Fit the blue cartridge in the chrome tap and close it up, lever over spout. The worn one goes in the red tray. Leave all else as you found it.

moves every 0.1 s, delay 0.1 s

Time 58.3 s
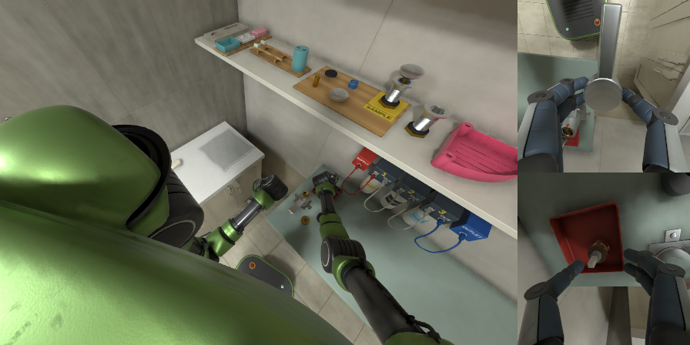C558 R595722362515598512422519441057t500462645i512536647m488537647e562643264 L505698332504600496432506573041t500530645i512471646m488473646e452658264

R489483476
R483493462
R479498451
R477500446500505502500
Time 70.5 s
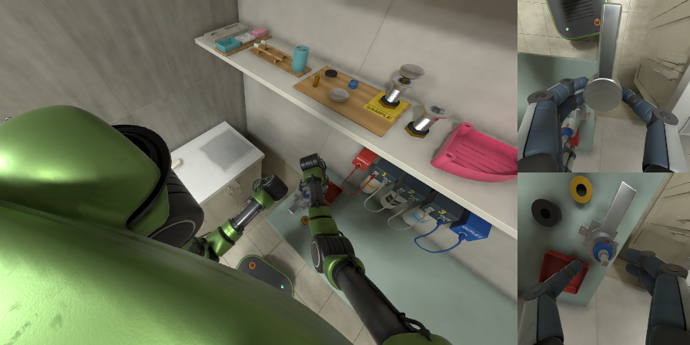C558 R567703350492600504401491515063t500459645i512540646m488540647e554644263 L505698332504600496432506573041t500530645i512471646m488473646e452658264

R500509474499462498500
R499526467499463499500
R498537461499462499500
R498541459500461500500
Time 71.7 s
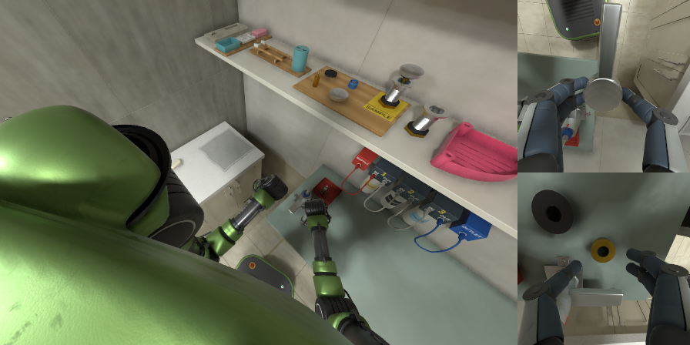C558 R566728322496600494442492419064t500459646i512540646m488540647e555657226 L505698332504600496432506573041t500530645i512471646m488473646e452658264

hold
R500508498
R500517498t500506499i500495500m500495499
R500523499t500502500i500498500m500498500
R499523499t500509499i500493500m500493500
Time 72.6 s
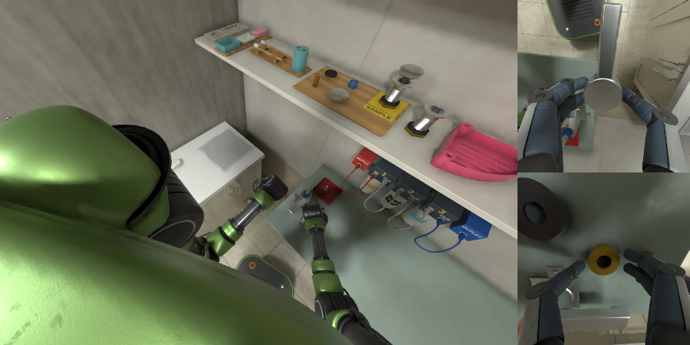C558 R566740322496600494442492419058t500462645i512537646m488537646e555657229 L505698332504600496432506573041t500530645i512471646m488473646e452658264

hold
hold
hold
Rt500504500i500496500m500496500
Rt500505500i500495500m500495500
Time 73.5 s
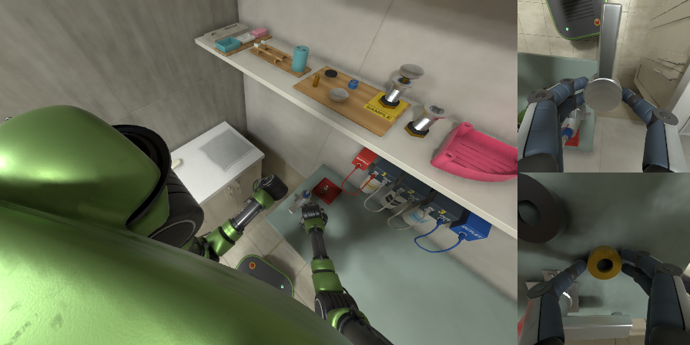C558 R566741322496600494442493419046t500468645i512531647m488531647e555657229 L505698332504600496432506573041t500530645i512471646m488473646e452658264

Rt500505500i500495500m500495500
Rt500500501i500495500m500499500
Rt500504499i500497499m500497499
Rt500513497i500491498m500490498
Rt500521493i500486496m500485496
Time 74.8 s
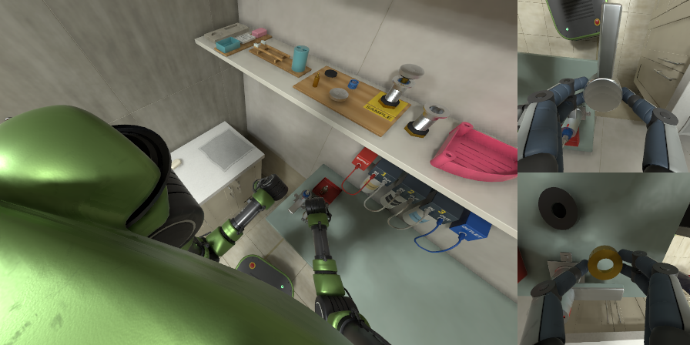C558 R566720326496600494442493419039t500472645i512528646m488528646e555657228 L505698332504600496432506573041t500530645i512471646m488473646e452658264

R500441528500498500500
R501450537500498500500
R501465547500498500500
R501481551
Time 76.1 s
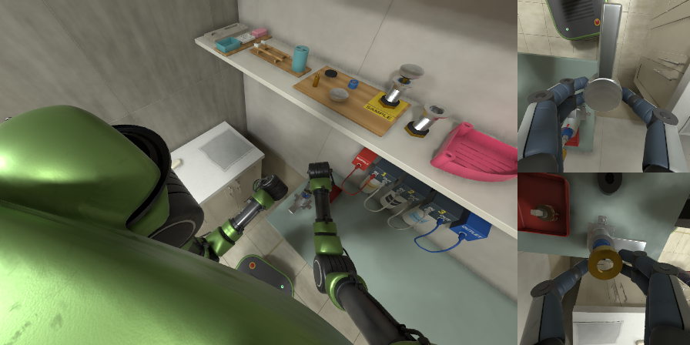C558 R567701351496600494446493416039t500472645i512528646m488528646e556649254 L505698332504600496432506573041t500530645i512471646m488473646e452658264

R500505499
R500511498
R500518498
R501522498
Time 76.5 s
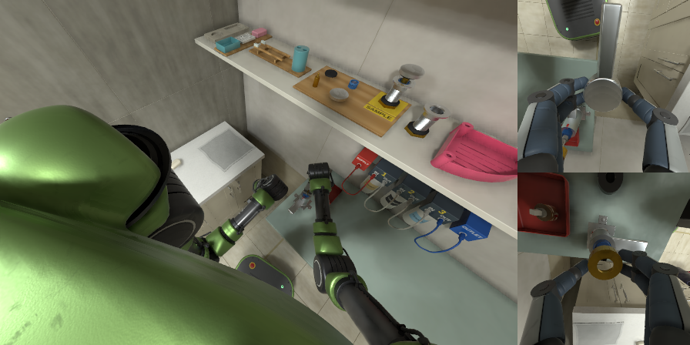C558 R567703351496600494446493416039t500472645i512528646m488528646e556649253 L505698332504600496432506573041t500530645i512471646m488473646e452658264

R500523499
R500521499
R500516499
R500512499
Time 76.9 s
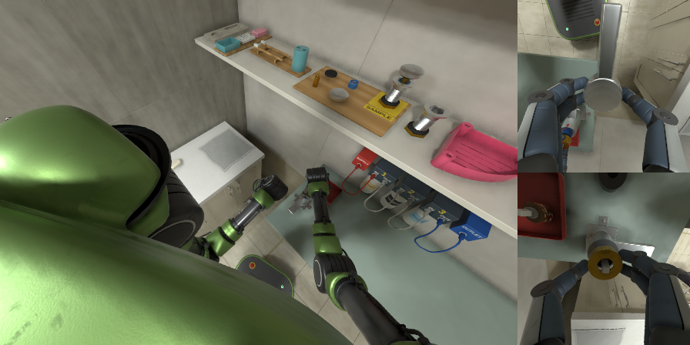C558 R567711351496600494446492416039t500472645i512528646m488528646e556649254 L505698332504600496432506573041t500530645i512471646m488473646e452658264

R500507499
R500504499
hold
hold
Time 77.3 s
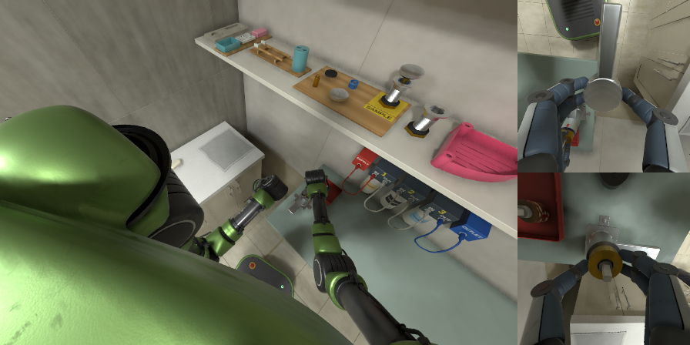C558 R567715351496600494446493416039t500473645i512528646m488528646e556649254 L505698332504600496432506573041t500530645i512471646m488473646e452658264

hold
R501500498500522500500
R501500497500544500500
R501500497500559500500
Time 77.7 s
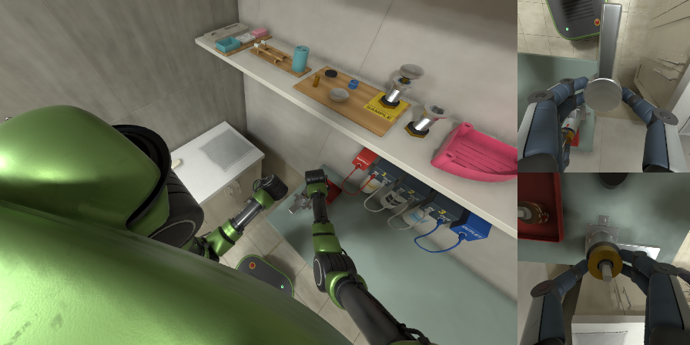C558 R567715351495600494434492425039t500472645i512528646m488528646e555648256 L505698332504600496432506573041t500530645i512471646m488473646e452658264

R501500497500563500500
R500500497500564499500
R500500497500564499500
R500500497500564500500
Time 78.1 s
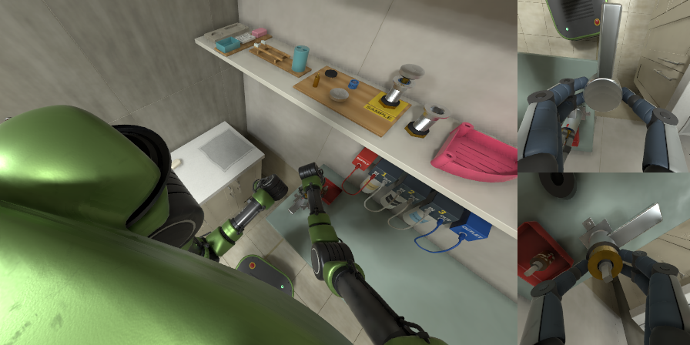C558 R567715351492600499402492483039t500472645i512528646m488528646e554644263 L505698332504600496432506573041t500530645i512471646m488473646e452658264

R500500498500564500500
R499500498499563500500
R499500498499563500500
R499500498500563500500
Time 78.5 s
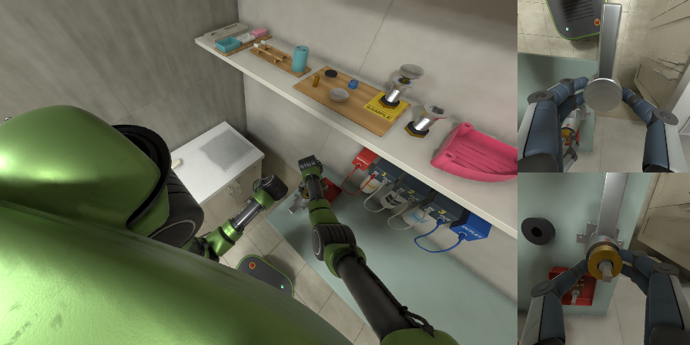C558 R567715351494600505420492559038t500472645i512528646m488528646e555635275 L505698332504600496432506573041t500530645i512471646m488473646e452658264

R499500498500564500500
R499499499500564501500
R499499499500564501500
R499500500500564501500
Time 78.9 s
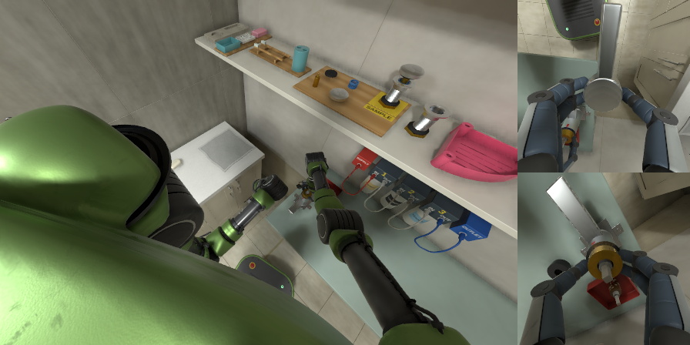C558 R567715350500600507496493600038t500472645i512528646m488528646e560627283 L505698332504600496432506573041t500530645i512471646m488473646e452658264

R499500500501564501500
R499500500501564501500
R500500500501564501500
R500500501501564501500
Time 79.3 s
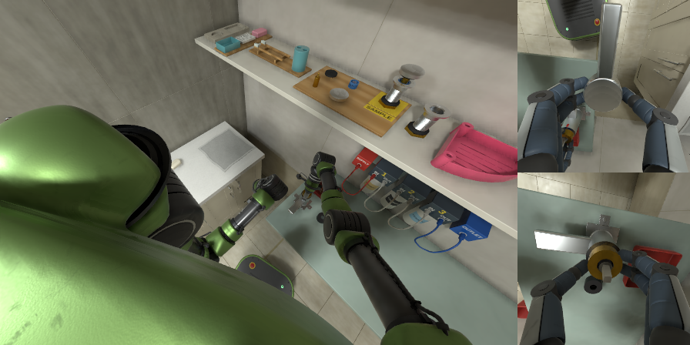C558 R566715350506600505568492573038t500472645i512528646m488528646e564632278 L505698332504600496432506573041t500530645i512471646m488473646e452658264

R500500501501564500500
R501500501501564500500
R501500501502565500500
R501500501502565500500
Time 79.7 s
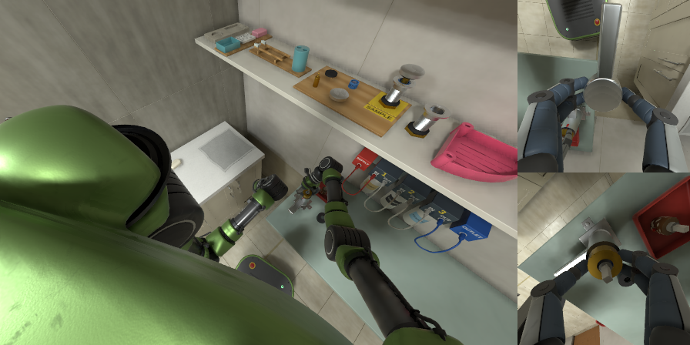C558 R566715351508600499600492503038t500472645i512528646m488528646e564641267 L505698332504600496432506573041t500530645i512471646m488473646e452658264

R502500500502565500500
R502500500502564500500
R502500500502559500500
R501499500502541500500
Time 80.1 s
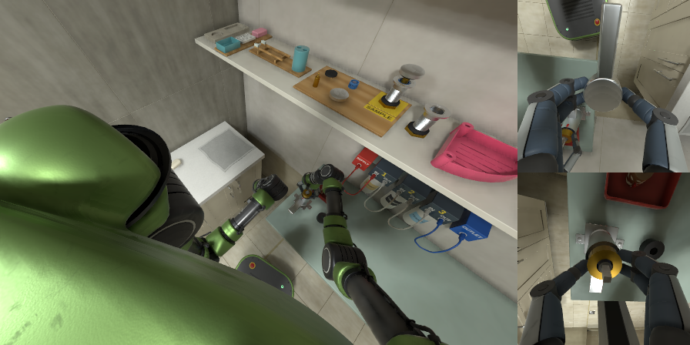C558 R566715351505600493572492431038t500472645i512527646m488527646e562647257 L505698332504600496432506573041t500530645i512471646m488473646e452658264

R501499500502522500500
hold
R501500499501502499500
hold
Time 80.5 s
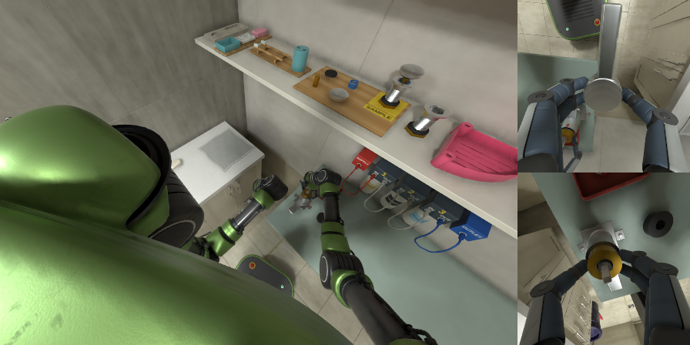C558 R566715351503600493550493414038t500472645i512527646m488527646e561648255 L505698332504600496432506573041t500530645i512471646m488473646e452658264

hold
R501500499501499500500t500516496i500487497m500487497
R501500499501498500500t500505499i500495499m500496499
R501500499500497500500t500499500i500501500m500501500
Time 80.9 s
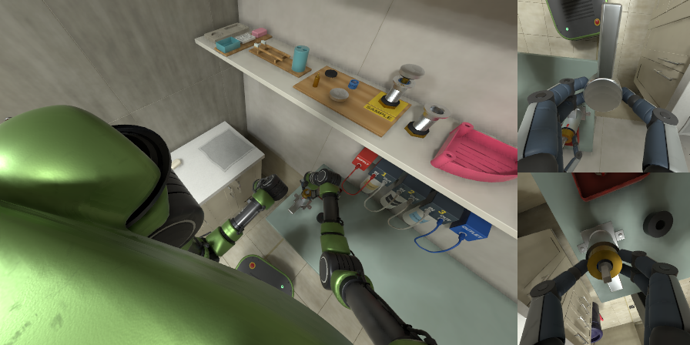C558 R566715351503600493550493414039t500472645i512528646m488528646e561648254 L505698332504600496432506573041t500530645i512471646m488473646e452658264

R501500499500494499500t500498500i500502500m500502500
R500500499500476500500t500498500i500503500m500504500
R500499499501456500500t500498500i500504500m500504500
R500498499501442500500t500498500i500503500
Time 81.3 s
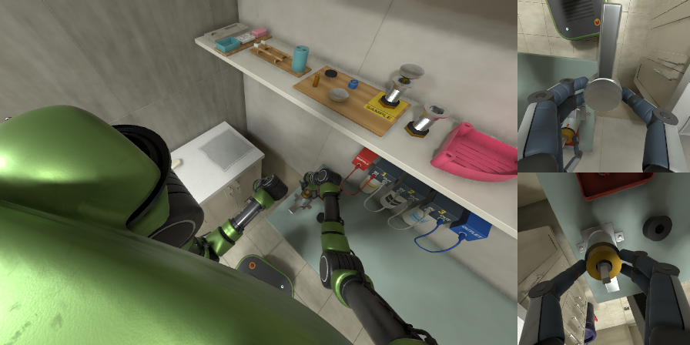C558 R566716351505600493559492420044t500468645i512529646m488530647e561648256 L505698332504600496432506573041t500530645i512471646m488473646e452658264

R499498498501438500500
R499498498500437501500
R499498499500437501500
R500498499500437501500i500501500m500501500
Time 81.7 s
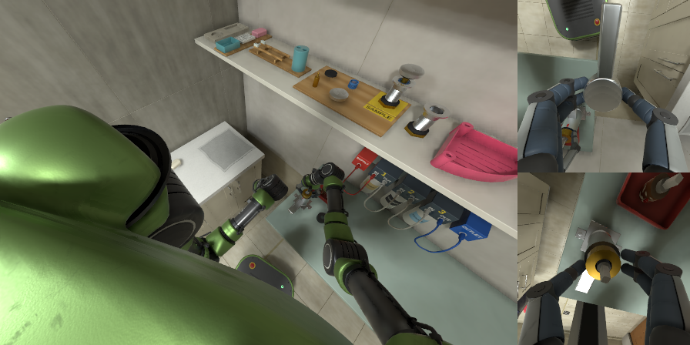C558 R566716351508600499598492481049t500467645i512532646m488532646e564643264 L505698332504600496432506573041t500530645i512471646m488473646e452658264

R499499498500437500500
R500498498499437500500t500499500
R500498498499437500500
R500498498499437500500
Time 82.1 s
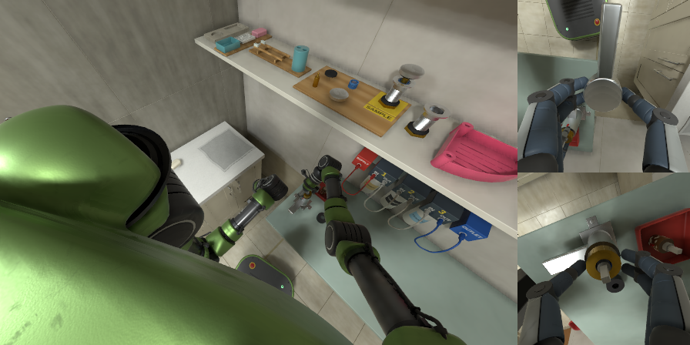C558 R566716351506600505582492557049t500466645i512533646m488533646e564634276 L505698332504600496432506573041t500530645i512471646m488473646e452658264

R500499498500437500500
R500498498500437500500
R500498498500437500500
R500498498499437500500
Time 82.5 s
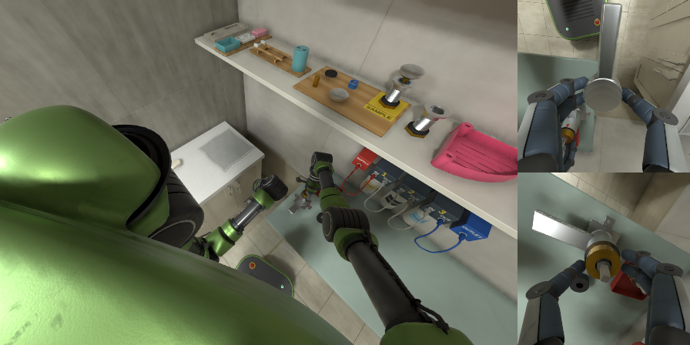C558 R567715351501600508517492598050t500466645i512533646m488533646e561627283 L505698331504600496432506573041t500530645i512471646m488473646e452658264

R501499498499437500500
R501499498500437500500
R501499498500437499500
R501499498500437499500
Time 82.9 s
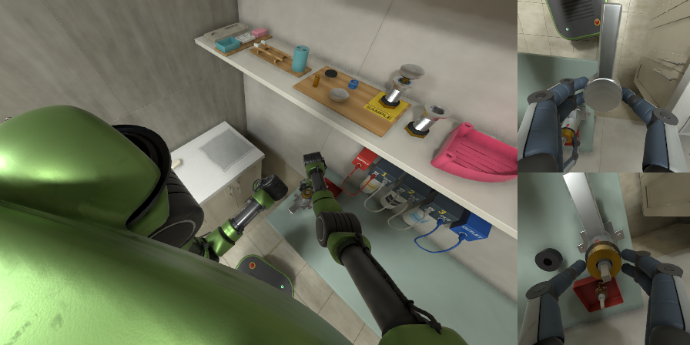C558 R567715351494600506435492575050t500466645i512533646m488533646e556634277 L505698331504600496432506573041t500530645i512471646m488473646e452658264

R500499499500437499500
R500499499500437500500
R500499499500437500500
R500499499501437500500
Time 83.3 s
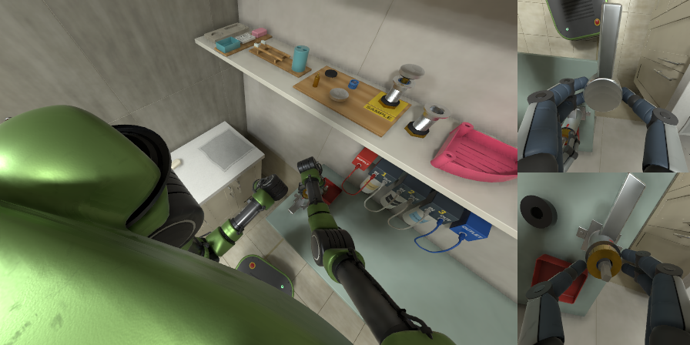C558 R567715351492600501402492516050t500466645i512533646m488533646e554640269 L505698332504600496432506573041t500530645i512471646m488473646e452658264

R500499499501437500500
R501499499501438500500
R501499499501442499500
R501499499501460499500
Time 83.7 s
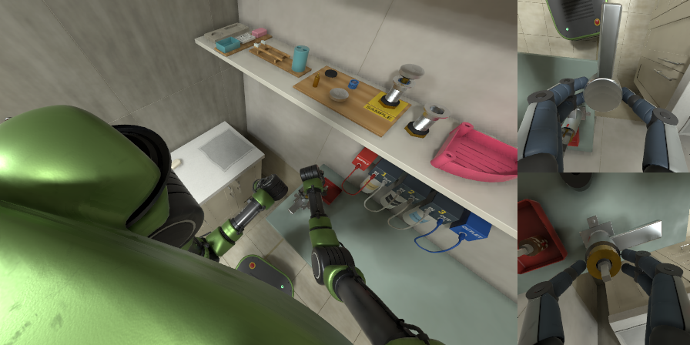C558 R567715351493600495420491441050t500466645i512533646m488533646e555647258 L505698332504600496432506573041t500530645i512471646m488473646e452658264

R500499499501479500500
hold
hold
hold
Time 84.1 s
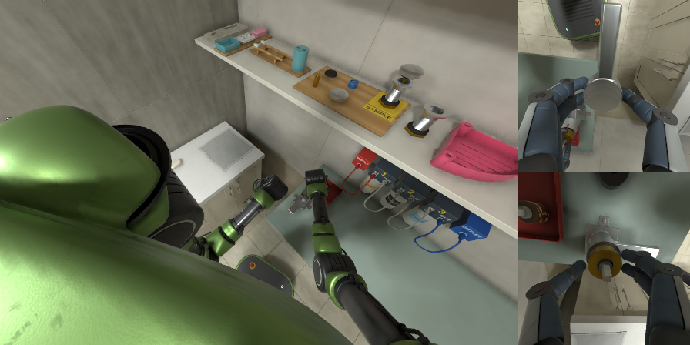C558 R567715351496600494446492416050t500466645i512533646m488533646e556649254 L505698332504600496432506573041t500530645i512471646m488473646e452658264

R500500498500502500500t500503500i500496500m500496500
Rt500504500m500495500
R500499499500503500500i500495500
R500499499500503500500t500504500i500496500m500495500
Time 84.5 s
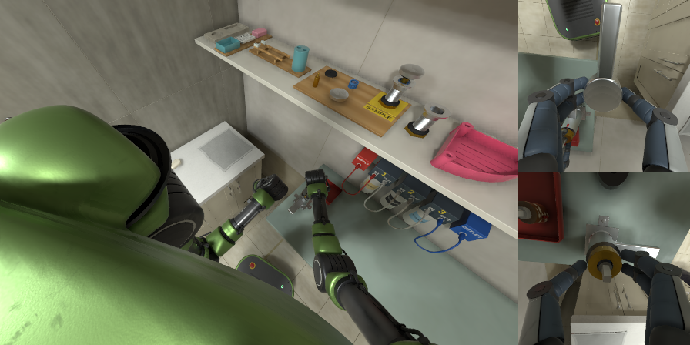C558 R567715351496600494445492417046t500468645i512531646m488531646e556649254 L505698332504600496432506573041t500530645i512471646m488473646e452658264

R500499499500503500500t500504500i500496500m500501500
R500499499500506500500t500500501i500499500m500499500
R500499499500524500500t500508499i500494499m500493499
R500500498500544500500t500516496i500488497m500486497
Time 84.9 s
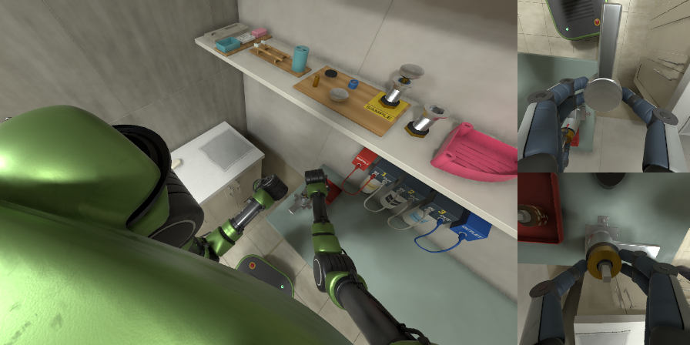C558 R567715351495600494441492420042t500470645i512529647m488530647e556649254 L505698332504600496432506573041t500530645i512471646m488473646e452658264

R501500498500557499500t500522492i500484495m500482495
R500499498500561499500
R500499498500563499500t500522493i500483496m500482495
R500499498500563499500t500521493i500483495
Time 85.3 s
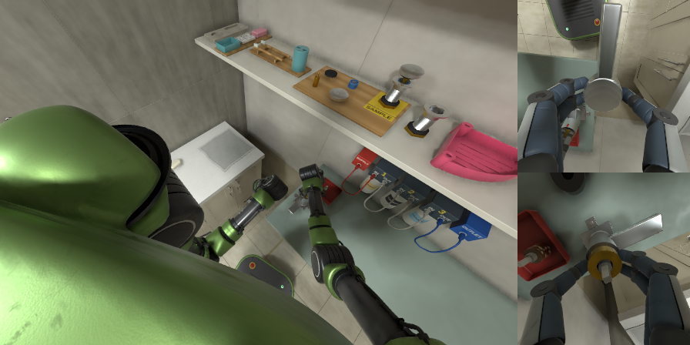C558 R567715351492600498403492478039t500472645i512527646m488528646e554644264 L505698332504600496432506573041t500530645i512471646m488473646e452658264

R500499498500563499500
R500499499500563500500
R500499499500563500500
R500499499499563500500
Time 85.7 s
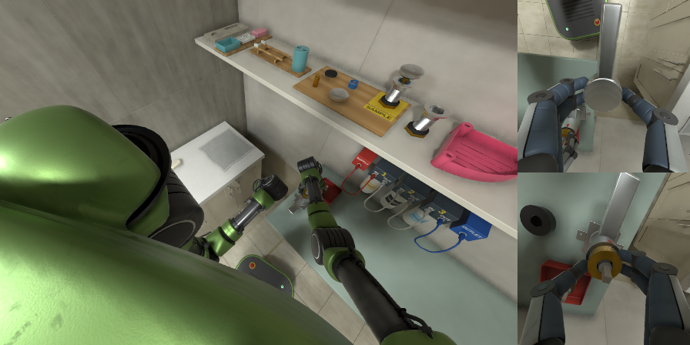C558 R567715351494600505416492554038t500472645i512527646m488528646e555635275 L505698332504600496432506573041t500530645i512471646m488473646e452658264

R500499499499563500500
R500499499500563500500
R500499499500563501500
R500499499500563501500
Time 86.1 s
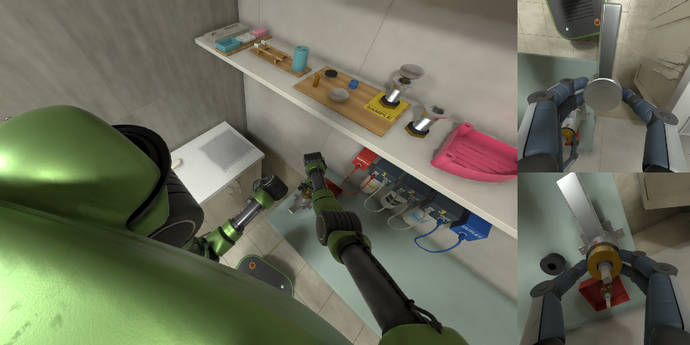C558 R567715351498600507469493595038t500472645i512527646m488528646e558628282 L505698332504600496432506573041t500530645i512471646m488473646e453658264

R500499499500564501500
R500499499500564501500
R500499499501564501500
R500499499501564501500
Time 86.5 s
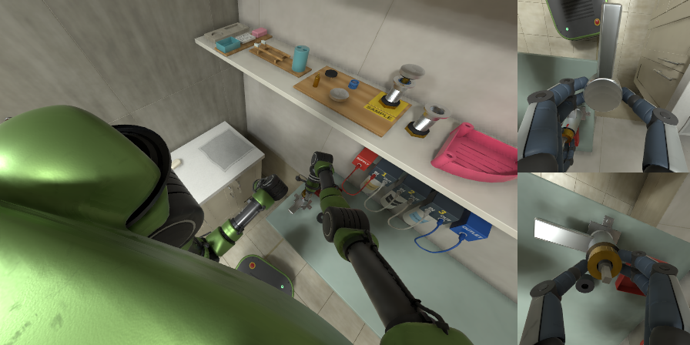C558 R566715350505600506554493584038t500472645i512527646m488528646e563630280 L505698332504600496432506573041t500530645i512471646m488473646e452658264

R501499500501564501500
R501499500501563501500
R501499499501563501500
R501499499501564501500
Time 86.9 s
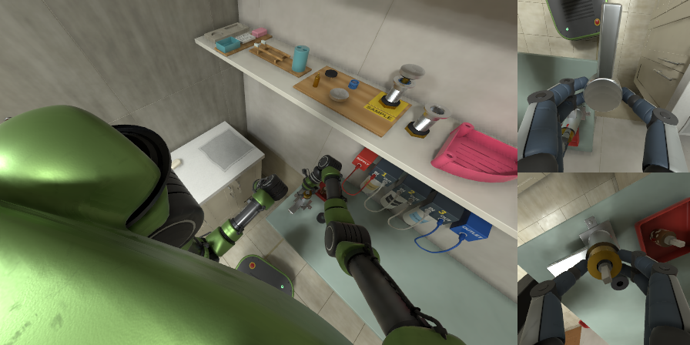C558 R566715351508600501595492531038t500472645i512527646m488528646e565636272 L505698331504600496432506573041t500530645i512471646m488473646e452658264

R501499499501564500500
R501499499502564500500
R501499499502563500500
R501499499502559500500
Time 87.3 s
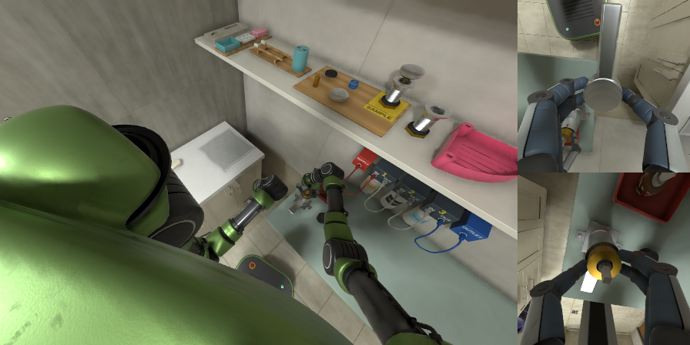C558 R566715351507600495588491454038t500471645i512527646m488527646e563645261 L505698331504600496432506573041t500530645i512471646m488473646e452658263

R500499499502541500500
R500498499502522500500
hold
hold
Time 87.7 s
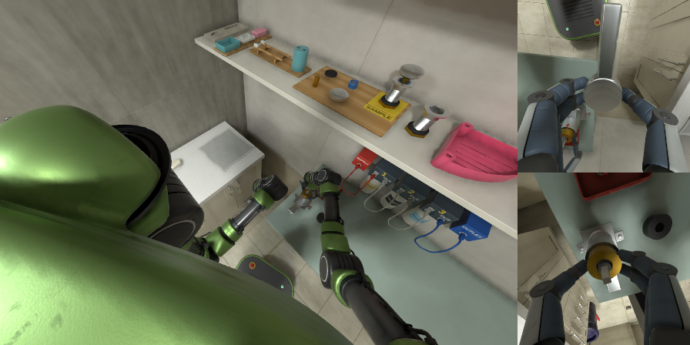C558 R566715351504600493551492414038t500471645i512527646m488527646e561648255 L505698332504600496432506573041t500530645i512471646m488473646e452658264

hold
R500499499501499500500t500517495i500488497m500487497
R500499499501498500500t500506499i500496499m500496499
R500498499501497500500t500499500i500501500m500501500
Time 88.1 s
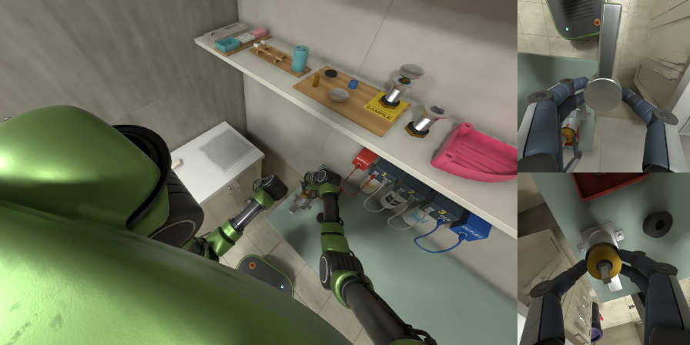C558 R566715351503600493550492414039t500471645i512527646m488527646e560648254 L505698332504600496432506573041t500530645i512471646m488473646e452658264

R500499499501493500500t500498500i500502500m500502500
R500499499501476500500t500497500i500503500m500503500
R499499498500456500500t500497500i500503500m500504500
R499499499501443500500m500503500
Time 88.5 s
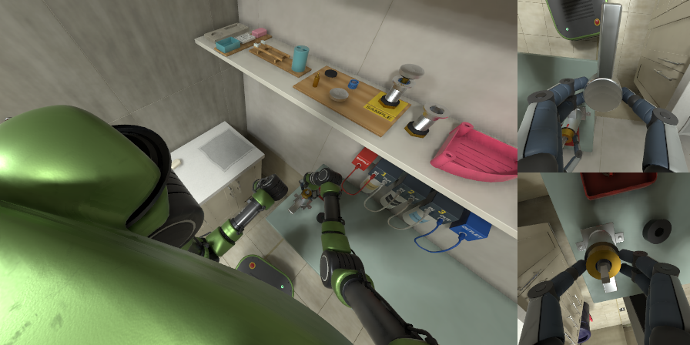C558 R566715351505600494565492424045t500467645i512529646m488530647e561648256 L505698332504600496432506573041t500530645i512471646m488473646e452658264

R499499499501438500500i500502500
R500499499500437501500i500502500m500502500
R500498499500437501500i500502500
R500498498500437501500
